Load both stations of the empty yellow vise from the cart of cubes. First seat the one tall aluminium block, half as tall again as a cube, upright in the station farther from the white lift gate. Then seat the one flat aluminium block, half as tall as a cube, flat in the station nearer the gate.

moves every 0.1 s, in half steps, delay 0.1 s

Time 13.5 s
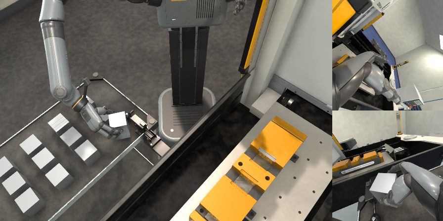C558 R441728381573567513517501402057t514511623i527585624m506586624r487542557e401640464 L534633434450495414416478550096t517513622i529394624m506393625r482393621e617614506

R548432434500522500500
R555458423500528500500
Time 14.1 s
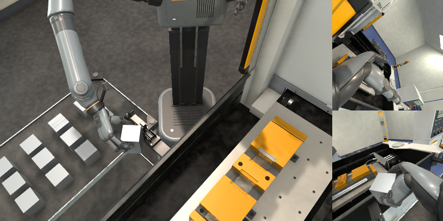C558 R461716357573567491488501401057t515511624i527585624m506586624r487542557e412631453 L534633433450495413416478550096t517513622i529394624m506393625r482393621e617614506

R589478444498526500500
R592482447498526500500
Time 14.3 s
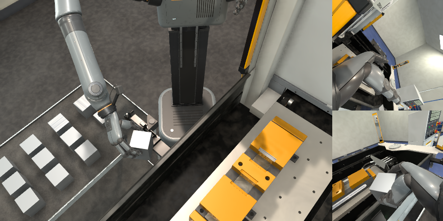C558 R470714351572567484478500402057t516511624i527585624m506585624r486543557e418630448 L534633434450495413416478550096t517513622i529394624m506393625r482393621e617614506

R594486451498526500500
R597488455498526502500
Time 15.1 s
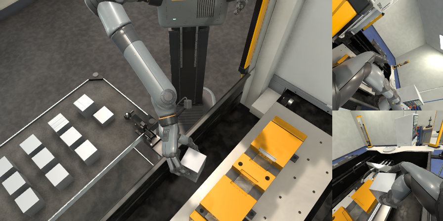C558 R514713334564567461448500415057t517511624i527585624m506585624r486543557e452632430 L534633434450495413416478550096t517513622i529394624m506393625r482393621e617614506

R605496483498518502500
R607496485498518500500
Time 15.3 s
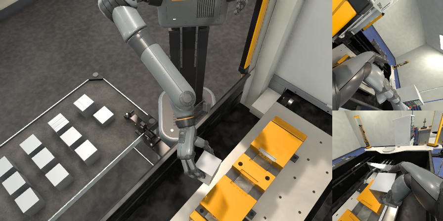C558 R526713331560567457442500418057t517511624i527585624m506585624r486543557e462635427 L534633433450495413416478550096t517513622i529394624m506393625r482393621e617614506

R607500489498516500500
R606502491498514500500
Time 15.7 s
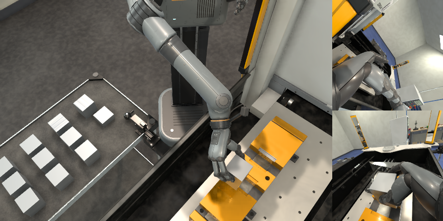C558 R548716329555568451434500425057t517511624i527585624m506585624r486543557e480647425 L535633434450495413416478550096t517513622i529394624m506393625r482393621e617614506

R541528498
R512524500496502499500
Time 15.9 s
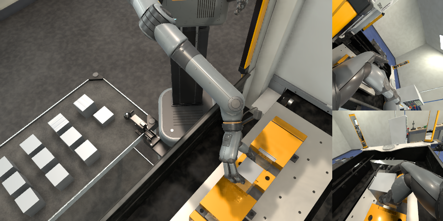C558 R554720329554568450432500427057t517511624i527585624m506585624r486543557e486653426 L535633433450495413416478550096t517513622i529394624m506393625r482393621e617614506

R494510501
hold
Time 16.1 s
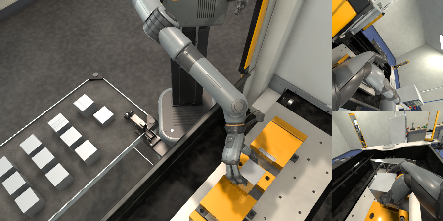C558 R554723328554567449431500427057t517511624i527585624m506585624r486543557e487655426 L535633433450495414416478550096t517513622i529394624m506393625r482393621e617614506

R495492503
hold
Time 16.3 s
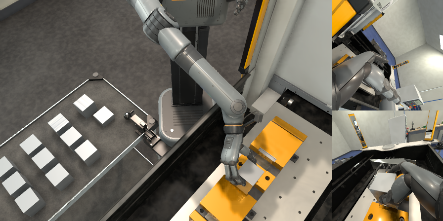C558 R553723328554567449431500427057t517511624i527585624m506585624r486543557e487655426 L534633434450495414416478550096t517513622i529394624m506393625r482393621e617614506

hold
hold
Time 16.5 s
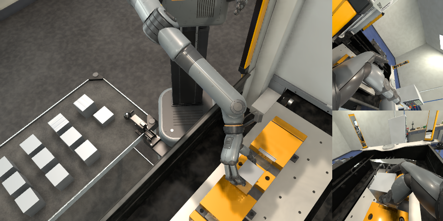C558 R554723328554567449431499427057t517511624i527585624m506585624r486543557e487655426 L534633434450495414416478550096t517513622i529394624m506393625r482393621e617614506

R499490504
R499490506
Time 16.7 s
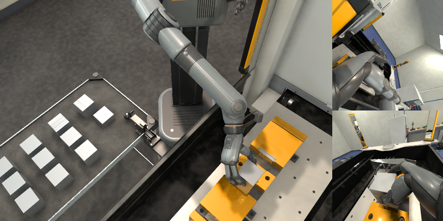C558 R554723328554567449432499427057t517511624i527585624m506585624r486543557e487655426 L535633433450495414416478550096t517513622i529394624m506393625r482393621e617614506

R499490506
hold
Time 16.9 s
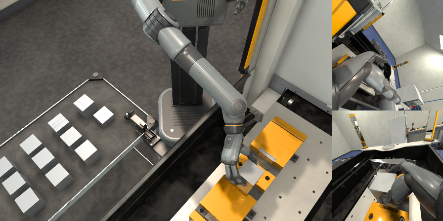C558 R554723329554567449432499427057t517511624i527585624m506585624r486543557e487654426 L534633434450495414416478550096t517513622i529394624m506393625r482393621e617614506

hold
R497494504
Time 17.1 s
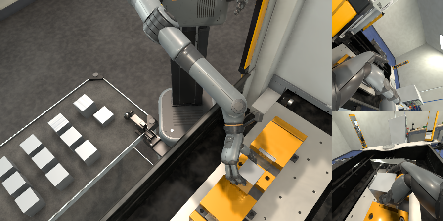C558 R554722329554567449432499427057t517511624i527585624m506585624r486543557e487654426 L535633434450495414416478550096t517513622i529394624m506393625r482393621e617614506

R497500504500500498500
R499504506499500496500
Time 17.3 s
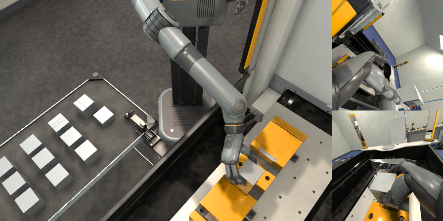C558 R554723329554567449432500427057t517511624i527585624m506585624r486543557e487655426 L535633434450495414416478550096t517513622i529394624m506393625r482393621e617614506

R499504506499500496500
R499504506499500496500
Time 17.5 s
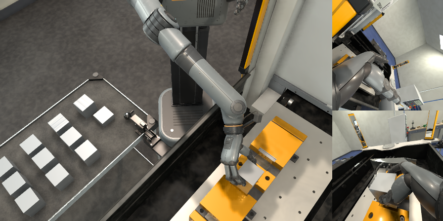C558 R554724329555566449432501427057t517511624i527585624m506585624r486543557e487655426 L534633433450495414416478550096t517513622i529394624m506393625r482393621e617614506

R497504504
R499504504
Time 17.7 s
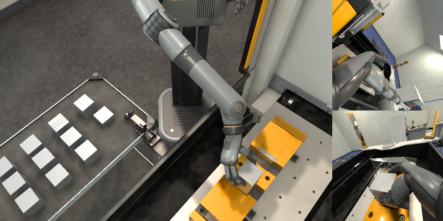C558 R554726329556565449432501427057t517511624i527585624m506585624r486543557e487656426 L534633434450495414416478550096t517513622i529394624m506393625r482393621e617614506

R497502504
R497502504
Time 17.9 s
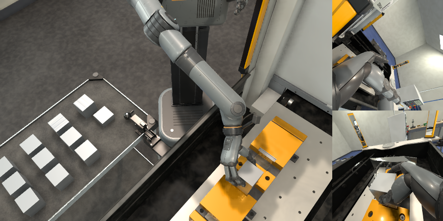C558 R554727329556565449432501427057t517511624i527585624m506585624r486543557e487657426 L534633434450495414416478550096t517513622i529394624m506393625r482393621e617614506

R497502504t506532493
R499500504
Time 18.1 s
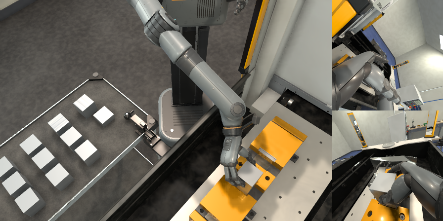C558 R554728329556565449432501427057t517511624i527585624m506585624r486543557e488658426 L534633434450495414416478550096t517513622i529394624m506393625r482393621e617614506

R499498504
hold
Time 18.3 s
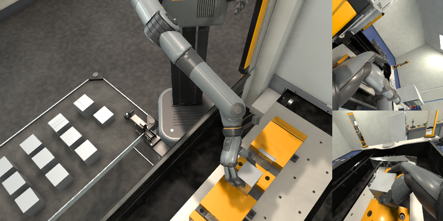C558 R554728329556565448432501427057t518511624i527585624m506585624r486543557e488658426 L534633434450495414416478550096t517513622i529394624m506393625r482393621e617614506

hold
R497494504
hold
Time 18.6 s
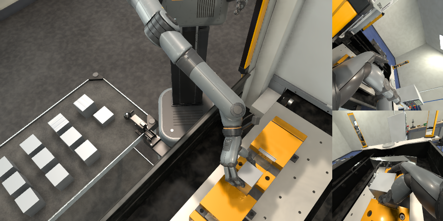C558 R554728329556565449432501427057t518511624i527585624m506585624r486543557e488658426 L534633434450495414416478550096t517513622i529394624m506393625r482393621e617614506

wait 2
Rt504530495
R500498502t502515499i499492500m500493499
Rt501500500i500501500m500500501
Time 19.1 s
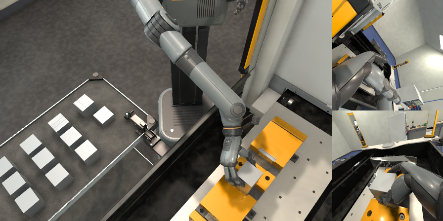C558 R554728329556565449432501427058t518511624i527585624m506585624r486543557e488658426 L534633434450495414416478550096t517513622i529394624m506393625r482393621e617614506

Rt500499500m500501500
Rt500499500i500502500m500502500
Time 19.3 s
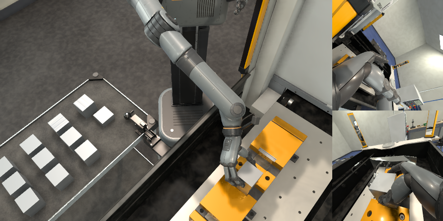C558 R554728329556565448432501427060t517509624i527586625m506586625r486543557e488658426 L534633434450495414416478550096t517513622i529394624m506393625r482393621e617614506

Rt500499500i500502500m500502500
Rt500498500i500503500m500503500
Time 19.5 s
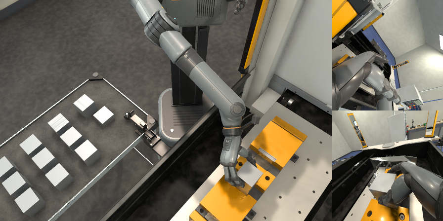C558 R554727329556565448432501427063t517508624i527588625m506588625r486543557e488658426 L534633434450495414416478550096t517513622i529394624m506393625r482393621e617614506

Rt500490500i501508500m500508500r500498504
Rt500492500i501506500m500507500r500498506
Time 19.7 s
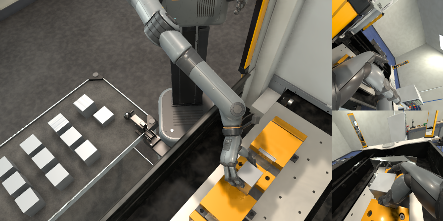C558 R554727329556565448432501427069t517506624i528591625m506591625r487542558e488658426 L534633434450495414416478550096t517513622i529394624m506393625r482393621e617614506

Rt500495500i500502500m500503500r500498507
Ri500498500m500498500r500499505
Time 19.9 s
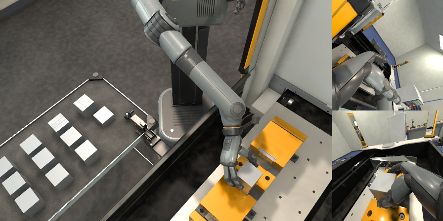C558 R554728329556565448432501427077t517500624i528594625m506595625r487541562e488658426 L534633434450495414416478550096t517513622i529394623m506393625r482393621e617614506

Rt500501500r500500504
R500500500
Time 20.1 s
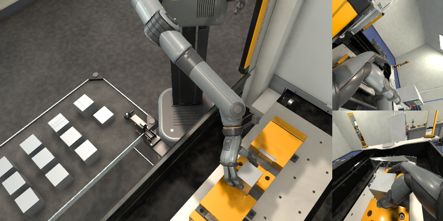C558 R554728329556565448432501427075t517501624i528592625m506593625r487540565e488658426 L534633434450495414416478550096t517513622i529394624m506393625r482393621e617614506

hold
Rr500500501
hold
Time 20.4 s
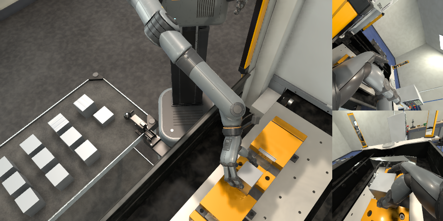C558 R554728329556565448432501427074t517501624i528592625m506592625r487541567e488658426 L534633434450495414416478550096t517513622i529394624m506393625r482393621e617614506

hold
R500500500
R498502498
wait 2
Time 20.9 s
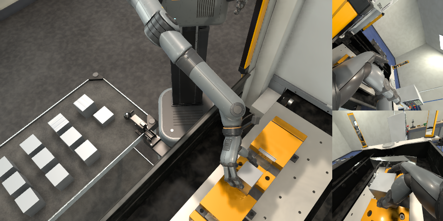C558 R554728329556565448432501427074t517501624i528592625m506592625r487541567e488658426 L534633434450495414416478550096t517513622i529394624m506393625r482393621e617614506

R500496500
R500484502
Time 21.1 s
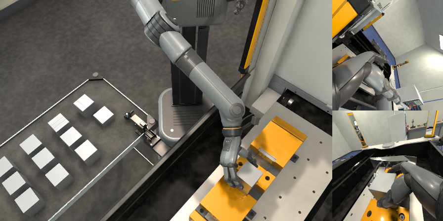C558 R554728329556565449432501427074t517501624i528592625m506592625r487541567e488658426 L534633434450495414416478550096t517513622i529394624m506393625r482393621e617614506

R498466502500502500500
R487444508500506500500
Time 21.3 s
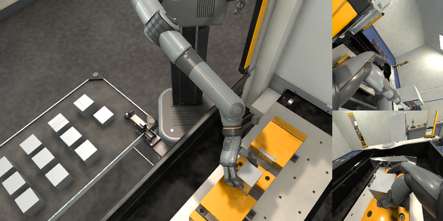C558 R554726329556565448431501427074t517501624i528592625m506592625r487541567e487656426 L534633434450495414416478550096t517513622i529394624m506393625r482393621e617614506

R471432518502510500500t499497500i500503500m500503500
R445446535502520502500t499495500i500505500m500505500
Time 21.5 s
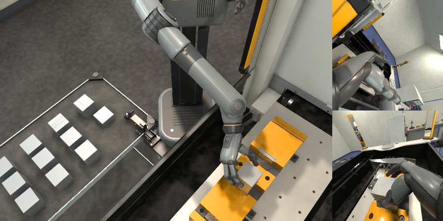C558 R552719330555565447429501429074t517501624i528592625m506592625r487541567e484649426 L534633434450495414416478550096t517513622i529394624m506393625r482393621e617614506

R422470550502530502500
R411488558504536503500t500498500
